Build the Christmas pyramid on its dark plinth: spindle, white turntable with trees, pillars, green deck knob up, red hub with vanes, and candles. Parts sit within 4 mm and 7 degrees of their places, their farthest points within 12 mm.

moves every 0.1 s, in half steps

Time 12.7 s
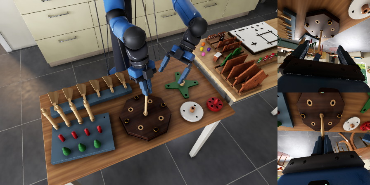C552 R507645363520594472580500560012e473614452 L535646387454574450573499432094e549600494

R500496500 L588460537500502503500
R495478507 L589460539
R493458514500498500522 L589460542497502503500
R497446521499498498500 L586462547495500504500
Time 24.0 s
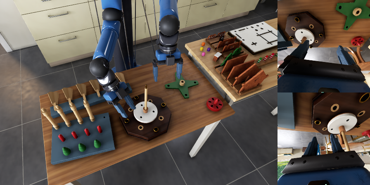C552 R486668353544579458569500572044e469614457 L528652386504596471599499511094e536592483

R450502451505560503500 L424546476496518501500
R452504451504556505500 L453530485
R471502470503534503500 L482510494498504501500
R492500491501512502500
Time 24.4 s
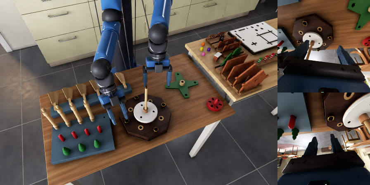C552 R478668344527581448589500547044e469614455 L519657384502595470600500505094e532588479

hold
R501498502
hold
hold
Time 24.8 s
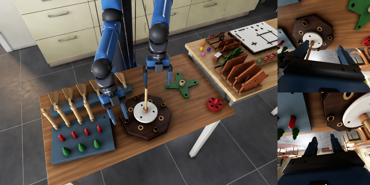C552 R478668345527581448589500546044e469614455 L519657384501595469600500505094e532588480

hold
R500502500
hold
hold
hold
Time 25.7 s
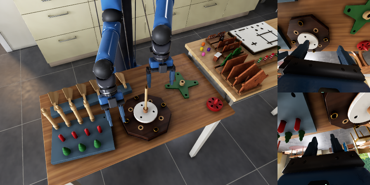C552 R474669342515583446596500527044e469614453 L525660387504597474599500516094e534588479

R440508459508552501500 L555526524514468504500
R432510456510548502500 L550526520511470504500
R433512460508542501500 L537520518510478502500
R441510469504534499500 L525512513507484502500
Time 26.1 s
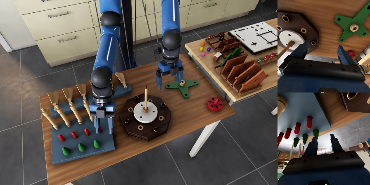C552 R460671332495586449600500490044e468612442 L535666391506599484593500537094e538587477

R456508480503524500500 L511504506504492502500
R471504488500516500500 L503500503
R486500496500510500500
hold
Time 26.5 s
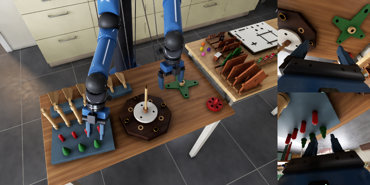C552 R453673329489587451597500477044e467610437 L537666392506599486591500541094e538586477

hold
R500500500
R500502497
R498512491
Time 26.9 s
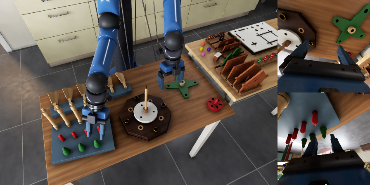C552 R453673329488587452597500476044e467610436 L537666392506599486591500540094e538586477

R497524484
R496532480
R496534480
R497530481
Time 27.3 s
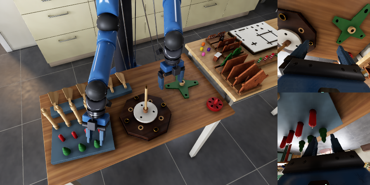C552 R452679325488587452597500476044e466608430 L537666392506599486591500540094e538586477

R498522486500500500460
R498512494500500500460
R499502498500500500460
hold
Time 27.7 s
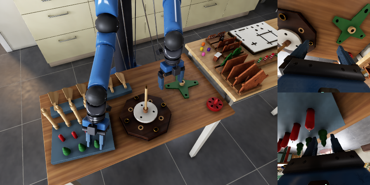C552 R452683323488587452597500476044e466607427 L537666392506599486591500540094e538586477

hold
R501500502500500500469
hold
hold
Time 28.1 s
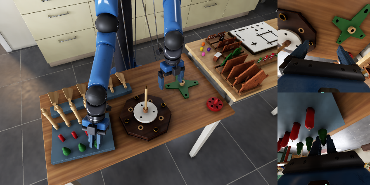C552 R452682323488587451597500476021e466607427 L537666392506599486591500540094e538586477

hold
R500498503
R500492503
R500482503
R501470502500498500500
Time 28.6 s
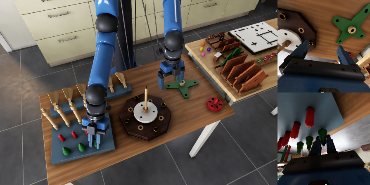C552 R452681323488587452597500476021e466607428 L537666392506599487591500540094e538586477

R505456503500492500500
R511448506500486500500
R522450513500470500500
R534456521500452500500
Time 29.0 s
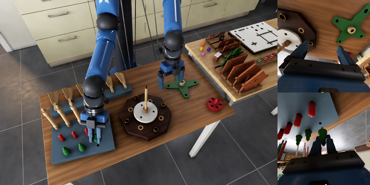C552 R455670325495587451599500489021e466609432 L537666392506599486591500540094e538586477

R542462524500442500500
R548468527499440498500
R553474531499438498500
R556480531500438500500
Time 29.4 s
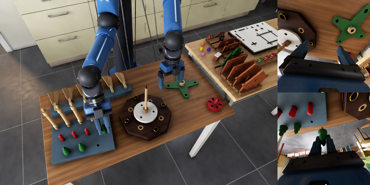C552 R465663331517586453594500534021e466611438 L537666392506599486591500540094e538586477

R557486532503438500500
R557490532502438499500
R560496533500438500500
R560500535500438500500
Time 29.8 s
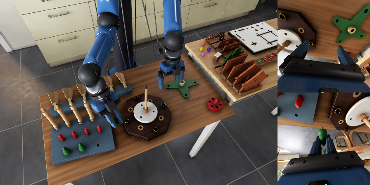C552 R478661338536587466568500573021e466611437 L537666392506599486591500540094e538586477

R557504535500438500500
R554506535500438500500
R551508535502438499500
R546512534502438499500
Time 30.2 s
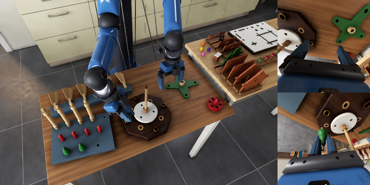C552 R490663346548587487526500596021e467609433 L537666392506599486591500540094e538586477

R543514534500438500500
R540516534500438500500
R535516531500440500500
R528518529500444500500
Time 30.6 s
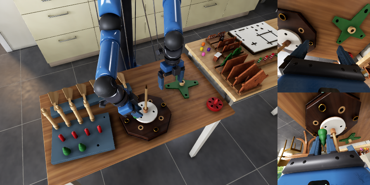C552 R499666353549587511479499598021e470607426 L537666392506599486591500540094e538586477

R521516524499454498500
R514510517499468498500
R508506509500484500500
hold
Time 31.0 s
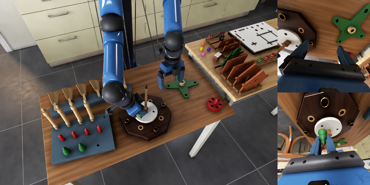C552 R503669357545587522455500589021e472605422 L537666392506599486591500540094e538586477

hold
R498498501500500500500
hold
R500502500
R503510503
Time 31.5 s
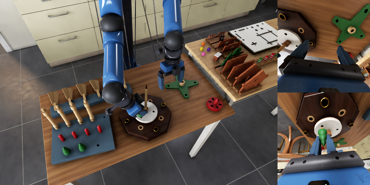C552 R503669357545587523455500589021e472605422 L537666392506599486591500540094e538586477

R504518505
R501520502503500497500
R500518497508500493500
R499516496510500494500
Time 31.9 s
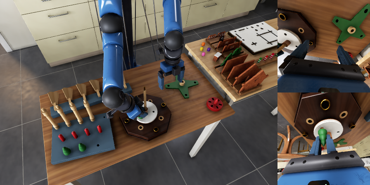C552 R503673357547584526455498589021e472603420 L537666392506599486591500540094e538586477

R497518497510500494500
R499522498506500495500
R500524500503502497500
R500520503
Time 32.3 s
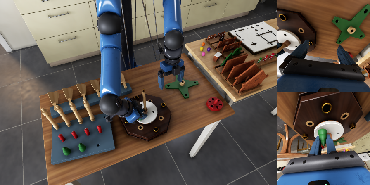C552 R503675356551581530455495589021e471599413 L537666392506599486591500540094e538586477

R500520503
R500520503500500503500
hold
R503518503 L502504496499502498500
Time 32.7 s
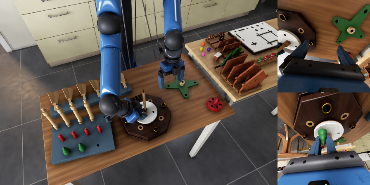C552 R503675356551581530455495589021e471599412 L537666392506599486592500540094e538586477

R503510503495500504500 L508508488489508496500
R502502506491500508500 L513514478477516491500
R504498507488500510500 L517520474465524488500
R504494507487500509513 L519520470458528489500
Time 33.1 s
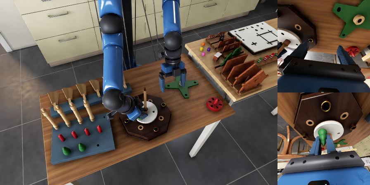C552 R504675357546585525455498589021e472603419 L540670388509593466596500527094e539593483

R502496506491500505500 L521520469454530490500
R500494503 L519520470452532491500
R490480495498500501500 L515520471452532494500
R480464489498504501521 L512518471455530497500
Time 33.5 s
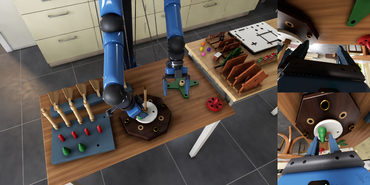C552 R502671357545587522455500590041e472604422 L544674381502575434600500503094e542600493

R476460484500518500500 L510514478465522499500
R476462481502534499500 L509508486474514501500
R473472478502550499500 L505502493486508502500
R472482477500560500500
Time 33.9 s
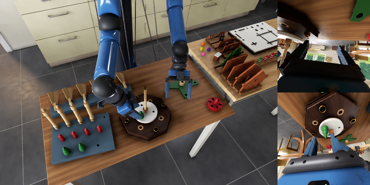C552 R496664352549587508484500599045e469607426 L545676378495564423600500493094e545600494

R472488474500564500500 L500498500
R468490472500566500500
R462494469500566500500
R458498467500566500500
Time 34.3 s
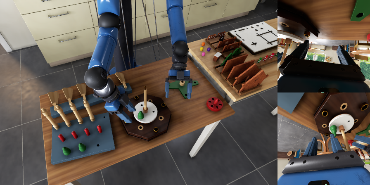C552 R489662346547587483534500594045e467610435 L545676378495564423600500493094e545600494

R456502467500566500500
R451506468500566500500
R447508467500566500500
R444510466500566500500
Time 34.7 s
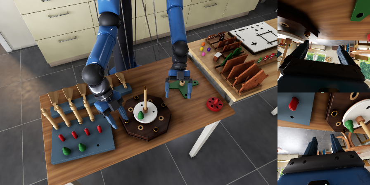C552 R478664338533587463576499566045e467611440 L545676378495564423600500493094e545600494

R443510465500564500500
R443512468500564500500
R440514470500566500500
R440514473501566502500
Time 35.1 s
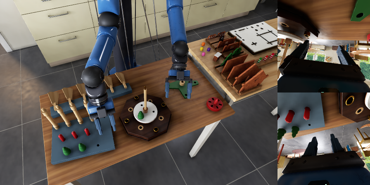C552 R464667331512587452598499521045e467611440 L545676378495564423600500493094e545600494

R439512476500566503500
R441512477498568501500
R439514482500568500500
R440514483500566500500
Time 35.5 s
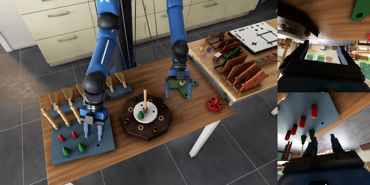C552 R451670326486587452596500471045e467610435 L545676378495564423600500493094e545600494

R443514486500564500500
R445512489500560500500
R457508493500548500500
R470506497500534500500
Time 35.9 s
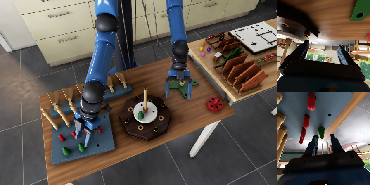C552 R440673324468587462576500436045e466606426 L545676378495564423600500493094e545600494

R486504499500518500500
R496500501
hold
hold
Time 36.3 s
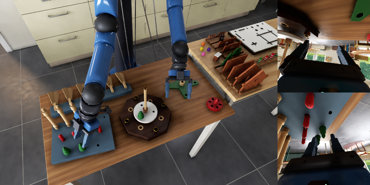C552 R439673324466587463573500432045e466605424 L545676378495564423600500493094e545600494

R496512495
R492526491
R488532489
R487532488
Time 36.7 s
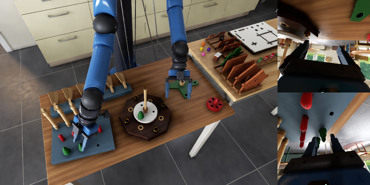C552 R437679322466587463573500432045e465603420 L545676378495564423600500493094e545600494

R490526488
R491520492
R495512497
hold
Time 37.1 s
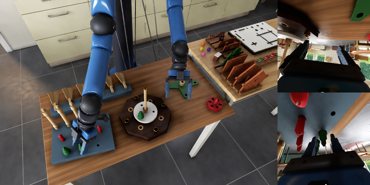C552 R435683320466587463573500432045e464600415 L545676378495564423600500493094e545600494

hold
R501498502500500500460
R501498502500500500460
R500498500500500500460
hold
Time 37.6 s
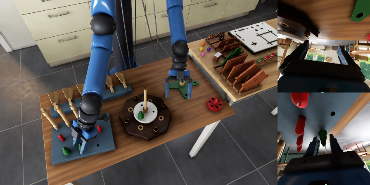C552 R436682321466587463573500432032e464601416 L545676378495564423600500493094e545600494

R500500500500500500468
hold
hold
R500496500
R500490500
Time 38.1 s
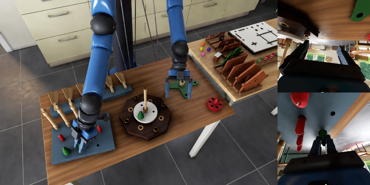C552 R436682321466587463573500432021e464601416 L545676378495564423600500493094e545600494

R500482500
R501472502500502500500
R511460504500504500500
R526452509500508500500
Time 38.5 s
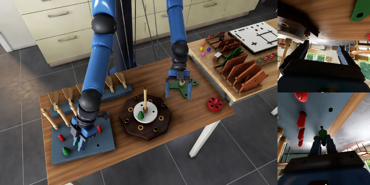C552 R437676321466587464572499431021e465602418 L545676378495564423600500493094e545600494

R553456518501518502500
R579464524501526502500
R592468526500528500500
R596472528500528500500
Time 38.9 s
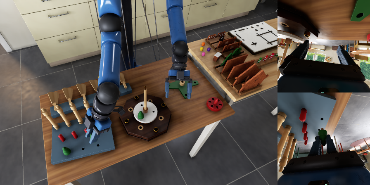C552 R452667326460587470559500420021e472604422 L545676378495564423600500494094e545600494

R599476528500526500500
R602478526500524500500
R602482526500520500500
R603488524500516500500
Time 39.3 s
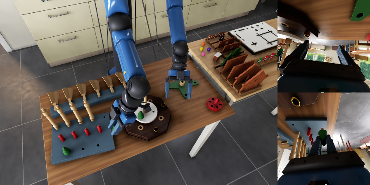C552 R475662332455586478544499410021e481603422 L545676378495564423600500494094e545600494

R603494524500512500500
R603500524500508500500
R602506526
R597512535502502499500
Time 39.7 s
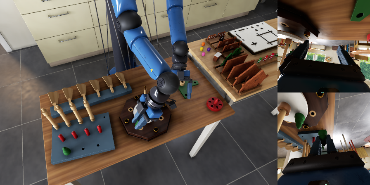C552 R498662337453586480538500407021e491601420 L545676378495564423600500494094e545600494

R586518553502504499500
R569520573502506499500
R542520582499508498500
R518518582499510498500
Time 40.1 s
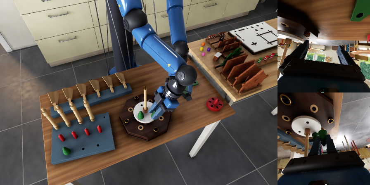C552 R513667352453586482534499406021e495603427 L545676378495564423600500494094e545600494

R504514568502510499500
R498508544
R497504521
R498502507500502500500
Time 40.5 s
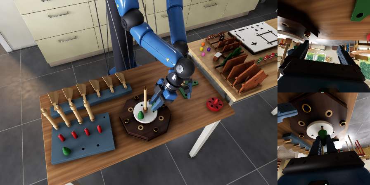C552 R513669362453587485530499404021e492606434 L545676378495564423600500493094e545600494

hold
hold
R497508497505500496500
R496518495508500493500
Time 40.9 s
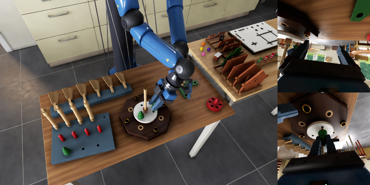C552 R513670362454588486529500404021e492606433 L545676378495564423600500493094e545600494

R500520497503500500500
R506518500498500510500
R507518502498500515500
R505518503499500517500
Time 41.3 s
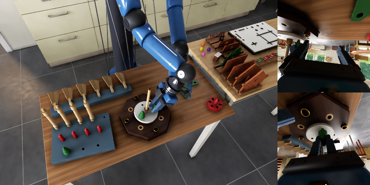C552 R514674362449585487528502404021e496604430 L545676378495564423600500494094e545600494

R503522503499498511500
R500524500501498504500
R498522501501500502500
hold
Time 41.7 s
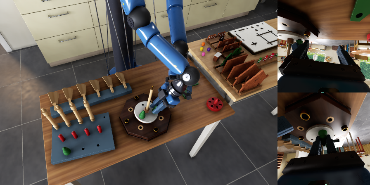C552 R515675362443581486528504404021e500601427 L545675379495564423600500493094e545600494

hold
hold
R494510500502500493500
R493500501501500486500
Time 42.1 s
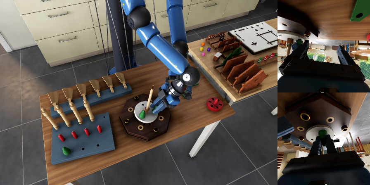C552 R515675362444582487528504404021e499602428 L545675379495564423600500493094e545600494

R491496502498498483500
R491494502498498483513
R493494501498500489500
hold
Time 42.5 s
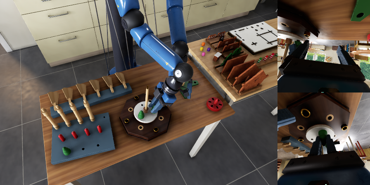C552 R513674362454588485529499404021e493606433 L545676378495564423600500493094e545600494

hold
hold
hold
R501496502
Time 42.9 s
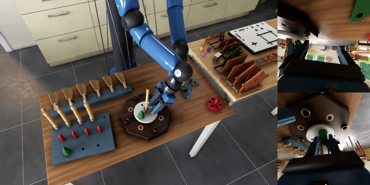C552 R513674362454588485529499404034e493606433 L545676378495564423600500493094e545600494

R511480504
R518462503500500500510
R519452491501502502500
R514450477501506504500
